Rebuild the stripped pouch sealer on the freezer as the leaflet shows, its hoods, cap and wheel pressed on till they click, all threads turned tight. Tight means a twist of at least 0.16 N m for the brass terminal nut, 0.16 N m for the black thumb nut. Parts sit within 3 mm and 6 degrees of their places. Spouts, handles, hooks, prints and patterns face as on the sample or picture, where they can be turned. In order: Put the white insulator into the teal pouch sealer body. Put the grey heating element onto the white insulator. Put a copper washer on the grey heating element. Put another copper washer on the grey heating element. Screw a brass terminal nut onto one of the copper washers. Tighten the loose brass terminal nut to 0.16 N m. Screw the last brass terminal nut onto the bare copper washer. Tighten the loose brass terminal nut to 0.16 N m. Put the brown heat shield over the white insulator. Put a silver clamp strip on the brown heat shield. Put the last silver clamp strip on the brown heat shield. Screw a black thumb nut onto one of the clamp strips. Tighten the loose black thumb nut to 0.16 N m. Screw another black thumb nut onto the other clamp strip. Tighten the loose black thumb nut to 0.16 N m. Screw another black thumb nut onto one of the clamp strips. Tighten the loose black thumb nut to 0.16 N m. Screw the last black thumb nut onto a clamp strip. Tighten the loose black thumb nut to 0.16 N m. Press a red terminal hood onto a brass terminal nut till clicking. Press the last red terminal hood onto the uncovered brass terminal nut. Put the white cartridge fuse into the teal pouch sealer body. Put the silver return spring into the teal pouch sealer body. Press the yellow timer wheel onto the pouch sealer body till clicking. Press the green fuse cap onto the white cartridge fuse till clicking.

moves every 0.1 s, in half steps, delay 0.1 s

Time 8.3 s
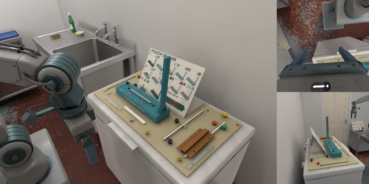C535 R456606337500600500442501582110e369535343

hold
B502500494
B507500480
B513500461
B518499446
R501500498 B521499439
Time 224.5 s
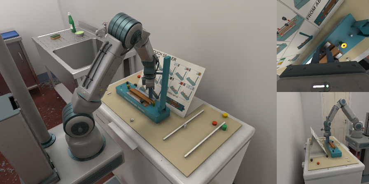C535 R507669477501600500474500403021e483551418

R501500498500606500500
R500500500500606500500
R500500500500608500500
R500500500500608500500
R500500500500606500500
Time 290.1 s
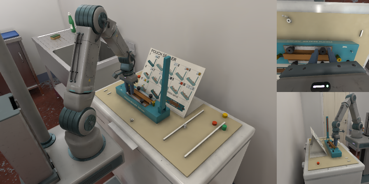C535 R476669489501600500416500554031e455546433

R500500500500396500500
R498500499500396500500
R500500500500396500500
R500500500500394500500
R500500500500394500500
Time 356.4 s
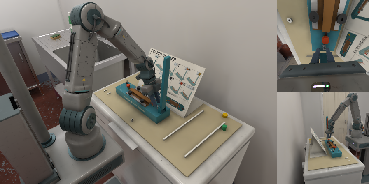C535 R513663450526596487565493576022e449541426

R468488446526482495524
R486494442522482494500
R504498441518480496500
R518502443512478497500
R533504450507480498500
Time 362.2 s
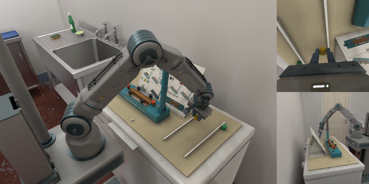C535 R556675433505594535439475575025e498558392

R396486479506492502500
R395484484504492501500
R394484491503492500500
R396484499501494498500
R397482511500496500500
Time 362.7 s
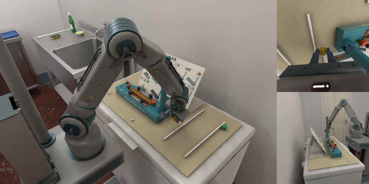C535 R530671430504593538435474571025e482546385

R398482523
R402482537
R408482549
R414484561500502503500
R420484567500504503500
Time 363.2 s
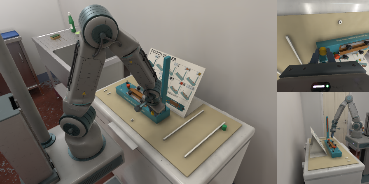C535 R504667441503593537435473571025e466538390

R426484572499504502500
R430486577499504502500
R433488582499506502500
R438490586497508500500
R443490587496508502500
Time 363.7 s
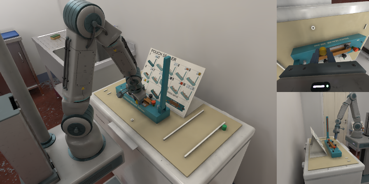C535 R484663465504594535439475575025e455536401

R444492588494506501500e482504551
R447494588493506500500e486508552
R451496586491508498500e488510556
R453500587490508497500e486514565
R453502590487508498500e482520574
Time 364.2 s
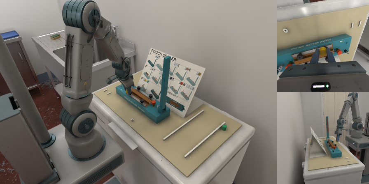C535 R472662486507596528444481580025e451538417

R455508591484508495500e479526582
R459512589483508492500
R466516579485508494500
R471520566486506495500
R481524546489504494500
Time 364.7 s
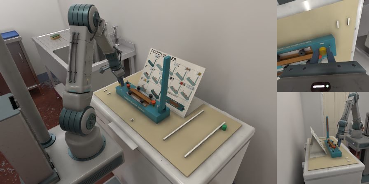C535 R462665508513598513449496586025e446547438

R488526529492502497500
R496520512
hold
R498500499500500500500
hold
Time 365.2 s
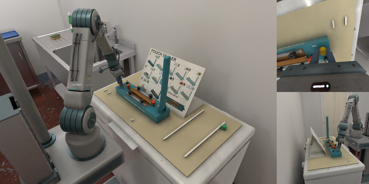C535 R460669512515598509450500587025e445551444

hold
hold
hold
R502500501
R503502500
R503506500
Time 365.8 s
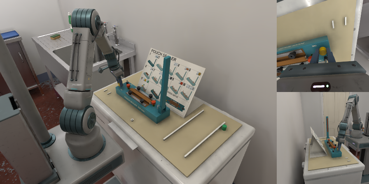C535 R460669512515598509450500586025e445551445

R500508500
R500508500
R500510500
R501510498
R501510498
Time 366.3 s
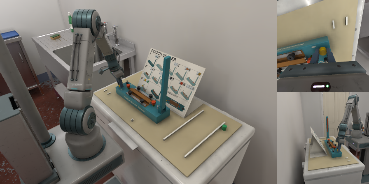C535 R460672512515598509450500586025e445552446

hold
hold
R502502501
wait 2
R500506500
R500512500
R500518500
R500524500
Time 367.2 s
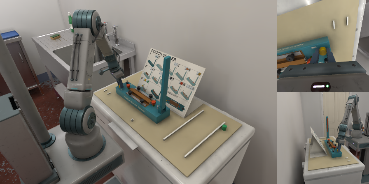C535 R460672512516598509450500586025e445552447

R500530500
R500534500
hold
hold
R502522501
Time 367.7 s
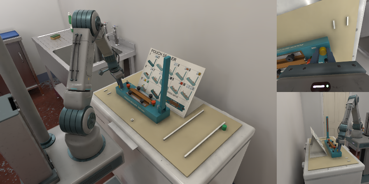C535 R460673512516598509450500586025e445552447

R502510501
R502504501
R502498501
R502496501
hold
hold
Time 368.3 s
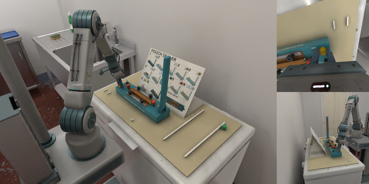C535 R460673512515598509450500586025e445552446

R502496501500500500510
hold
R500496500
hold
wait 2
R500482500
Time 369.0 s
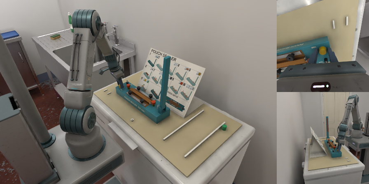C535 R460672512515598509450500587035e445552446

R502464494
R508462469502506501500
R517472440500512503500
R527482418500516503500
R533490405500518503500
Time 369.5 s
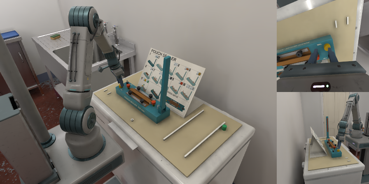C535 R464664501515599508456499590035e445545435

R537496400501518506500
R539498402501518506500
R540500403500518503500
R540502403500518503495
R545504404499518504500
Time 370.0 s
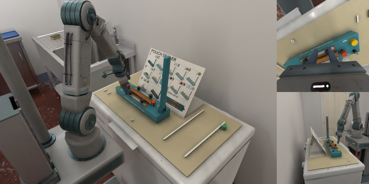C535 R473664477512599507471497596035e446538419

R549504404499518504500
R549506407500518503500
R549506407499518502500
R555506409499518502500
R559508412500520503500
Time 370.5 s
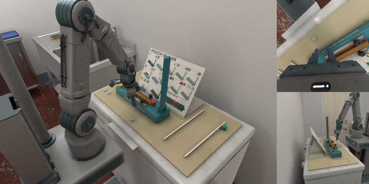C535 R486666451510599506487496599030e449536408

R563510415500520503500
R568510419500520503500
R573510425500520503500
R578510429499522502500
R586510439499524502500
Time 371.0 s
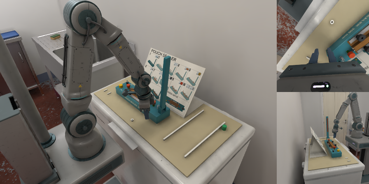C535 R505668429508600505507494600030e458537404

R591510448500524503500
R597510460500524503500
R600510470499524502500
R602510481499524502500
R604510491500524503500
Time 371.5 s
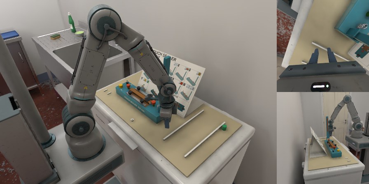C535 R533671417506600503531495595030e476544406

R605508496500524503500
R605506503499524502500
R604506508499522502500
R604506511499522502500
R606506512499522502500
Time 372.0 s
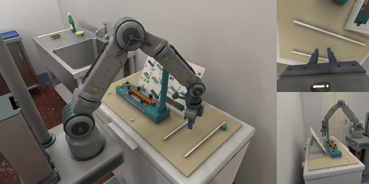C535 R559673418504600501550497587030e493558411

R604504515500520503500
R602504517500520500500
R599506514500520500500
R588506513499518502500
R574508511499514502500
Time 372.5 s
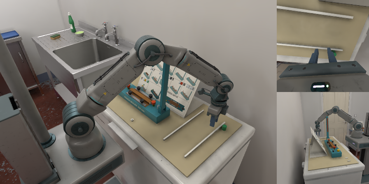C535 R586674421501600500566499575030e509577415

R556510509500510500500
R540512507500506500500
R520508503
hold
R499498502
